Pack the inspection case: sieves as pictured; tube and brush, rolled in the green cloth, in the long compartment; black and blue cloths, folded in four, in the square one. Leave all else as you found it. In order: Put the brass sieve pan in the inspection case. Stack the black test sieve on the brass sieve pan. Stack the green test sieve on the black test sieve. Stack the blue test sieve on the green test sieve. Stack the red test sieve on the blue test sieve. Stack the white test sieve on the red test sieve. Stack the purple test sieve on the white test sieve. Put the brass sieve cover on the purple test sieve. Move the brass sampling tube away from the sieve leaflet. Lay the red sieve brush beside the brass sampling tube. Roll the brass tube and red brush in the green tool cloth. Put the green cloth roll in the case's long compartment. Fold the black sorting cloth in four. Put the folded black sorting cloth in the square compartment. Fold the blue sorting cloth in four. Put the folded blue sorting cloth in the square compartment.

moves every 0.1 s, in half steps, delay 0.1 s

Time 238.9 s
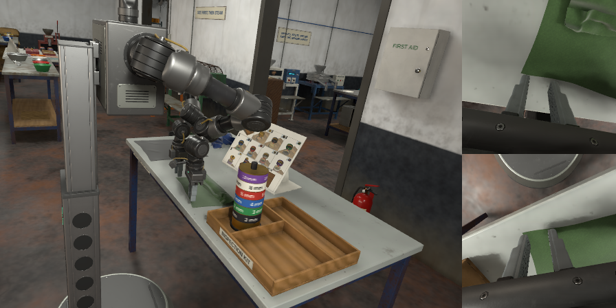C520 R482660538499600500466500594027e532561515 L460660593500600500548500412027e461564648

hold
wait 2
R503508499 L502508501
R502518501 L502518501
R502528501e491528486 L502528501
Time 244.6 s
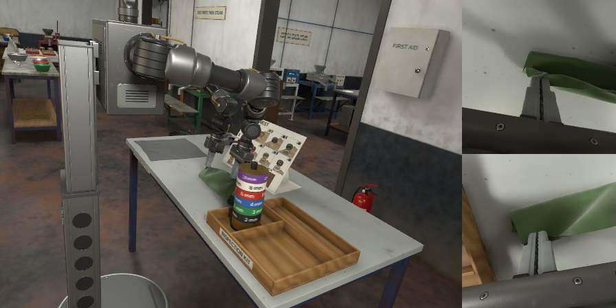C520 R523644563478597488451500587002e536542520 L493651606479597488550500413001e468549647

R519524507500496500500 L516514508
R511514506 L511508506500500500500
L504504502
hold
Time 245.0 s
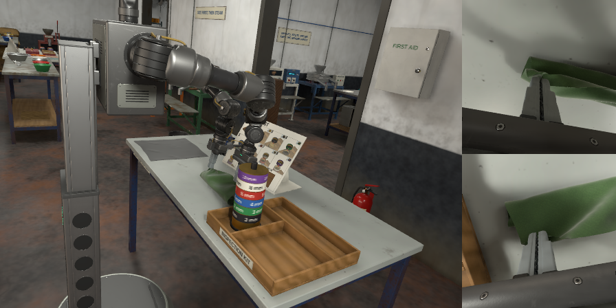C520 R526648565478597487449500586002e533545524 L496653607478597488551500414001e470551644

hold
hold
hold
R506506501 L505502503
R510512503 L511506506
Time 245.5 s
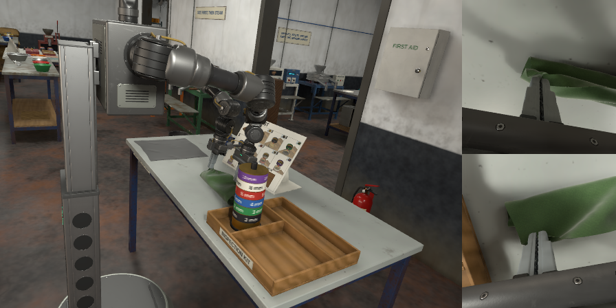C520 R526648565478597487449500586002e533545524 L496653607479597488551500414001e470551644

R514518507 L514508507
R516520508501498498500 L516510508
R518524509 L520512510501500498500
R519526507 L520516510
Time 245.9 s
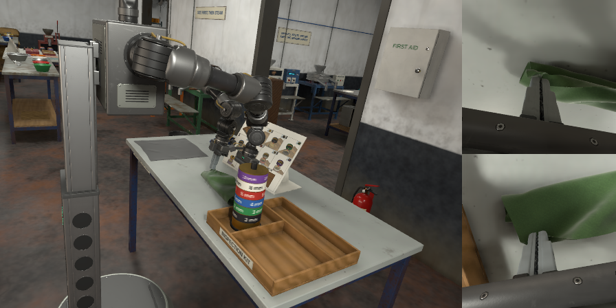C520 R529651566478597487448500586002e531547526 L499655609478597488551500414001e470551642

R517528507501500498500 L519516507501500498500
R513528505 L517516507501500498500
R511528506502500496500 L516518508502500496500
R511528506 L514518507
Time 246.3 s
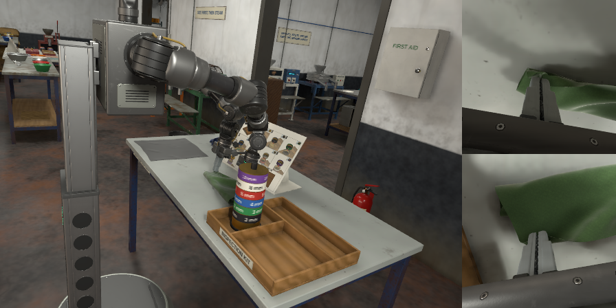C520 R532657567479597488448500586002e527552530 L503658611480597488551500414001e472554638

R509528505 L513518505
R507526504501500498500 L512516504501500498500
R504522500 L507514504
R503518499501500498500 L505512503
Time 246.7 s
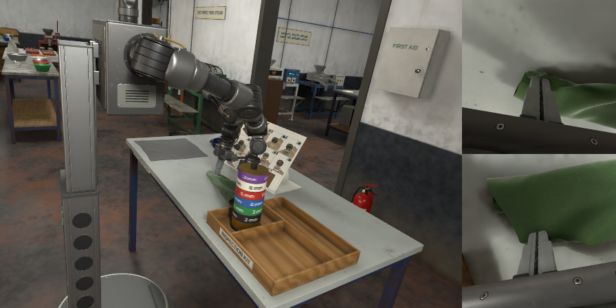C520 R534662568480597488449500586002e524556532 L505662612481597489551500414001e473556635

R502510501 L504508502
hold
R500500500
hold
hold
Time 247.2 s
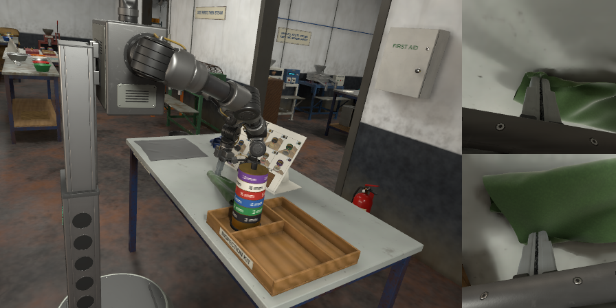C520 R534664568480597488448500586002e523557533 L505663612481598489551500414001e473557634

R500500500500500500510 L500500500500500500510
R500500500500500500508 L500500500500500500508
hold
hold
R500500500500500500511 L501500498500500500510
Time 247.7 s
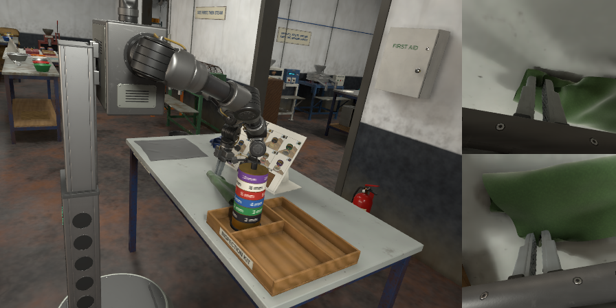C520 R534664568480597488448500586010e523557533 L505663612481598489551500414009e473557634

hold
R502500501500500500516 L502500501500500500516
R504498502 L504498505
R505496503500500500505 L506496505500500500505
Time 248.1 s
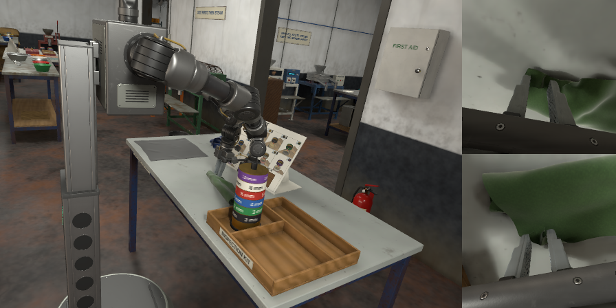C520 R534664568480597488448500586026e523558533 L506663612481598489551500414025e473557634

R507492504 L509492505
R507482504 L509488505
R507466504 L507480504
R500456504502506496506 L504472505501500498500
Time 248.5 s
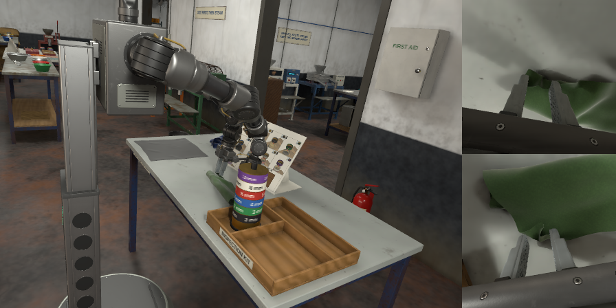C520 R535662569480597488448500586031e524555533 L507661613481598489551500414030e474555634

R490454506505516487500 L501464507
R478458507508526480505 L494464511505500496503
R476458508511532474500 L486466513507500490500
R475464509510534476504 L478468516510500485504
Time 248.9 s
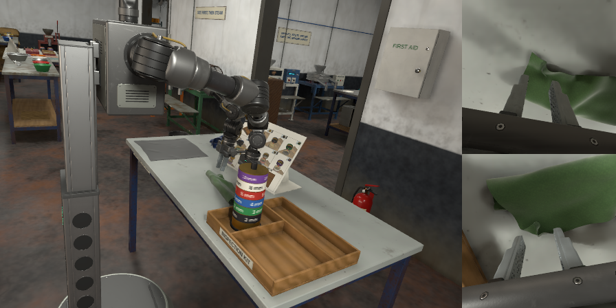C520 R533653570489599494459501591042e533548523 L507655614483598491551501414030e472550640

R474472511509536482500 L475470518508500484500
R476482512506540489500 L475470518508500484500
R478492511500542496500 L476472519508500484500e473470547
R478500511498544499504 L476472521507500486500
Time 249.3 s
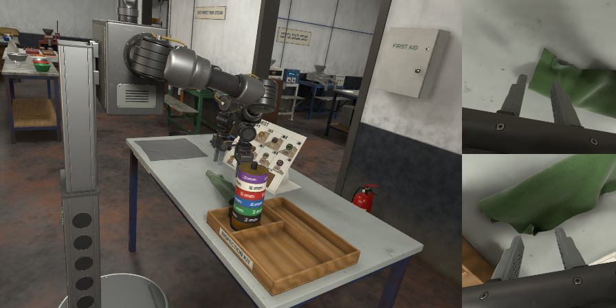C520 R529648572499600500480500598046e535547520 L503649617493600496551500414034e467546649

R478502511500544500500 L473476526506500489500
R478502511500544500500 L468480531
R477500513500544500500 L465482536
R477500513499544502504 L464484540
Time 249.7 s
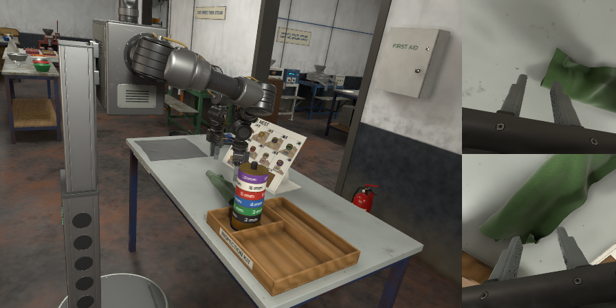C520 R525648574500600500510500600050e533550521 L498645622501600500551500414034e462541658

R480500512500544500500 L464486540
R480500512500542500500 L466486539
R478500511500542500500 L466486539
R478500511500544500504 L465484538
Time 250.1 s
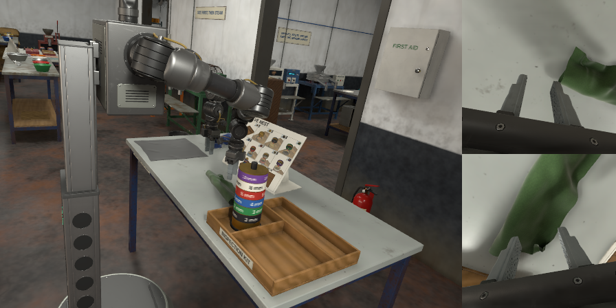C520 R521648576500600500539500592054e531553523 L491642630500600500551500414034e454539665

R478498511500544500500 L465486538
R478500511500544500500e491502513 L464484540
R477500513500544500500e493490519 L465484541
R480500512500544500504e493490519 L464484540
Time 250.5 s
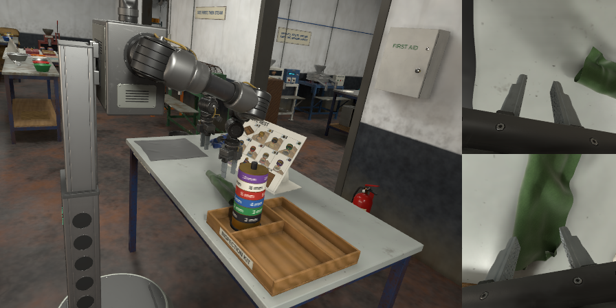C520 R516648579500600500567500574058e529555526 L484638639500600500551500414034e444535673

R478500511500544500500e491502513 L465486538
R479498510500542500500e491502513 L467486537
R481500510500536500500e492494516 L473488531
R486500509500528500500e493490517 L477490526
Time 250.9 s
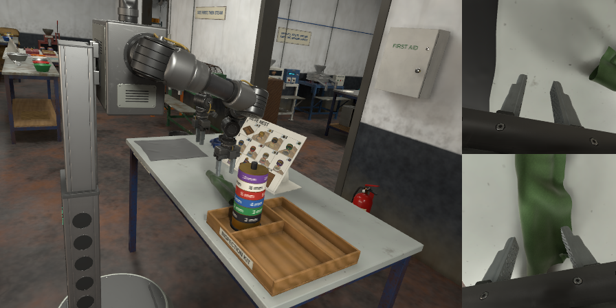C520 R512648581500600500585500552062e527554529 L477636646500600500551500414034e436532678

R490500506500522500500 L483492520
R494498503500514500503 L489494512
hold
hold
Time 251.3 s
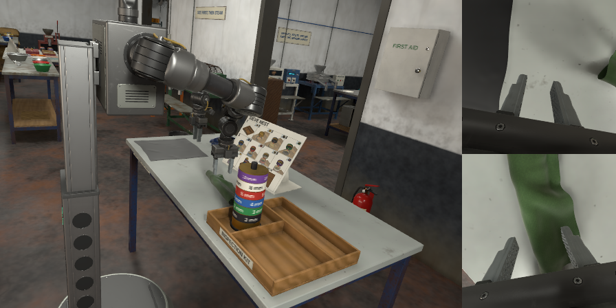C520 R510648583500600500592500540064e527554530 L474634650500600500551500414034e433531680

hold
hold
hold
R500508500
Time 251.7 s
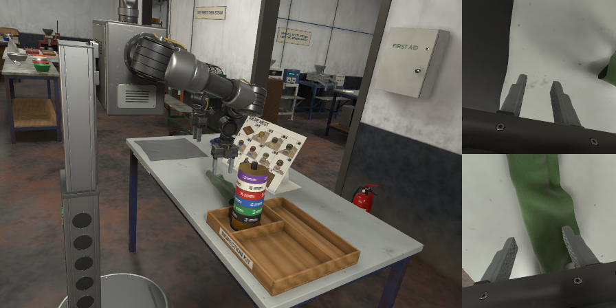C520 R510648583500600500592500540065e527554530 L474634650500600500551500414034e433531680

R500518500500500500503
R498530499
R498538499
R498542499
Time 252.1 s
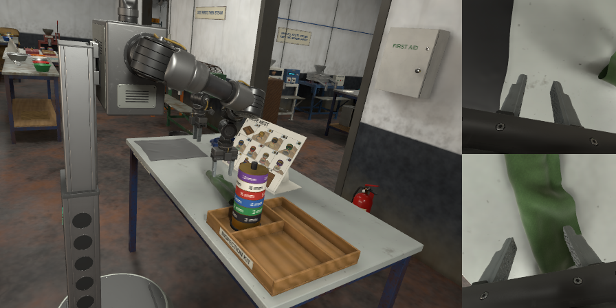C520 R510653582500600500592500540068e525557530 L474634650500600500551500414034e433531680

R498544499
R498542499
R500538500
R500530500
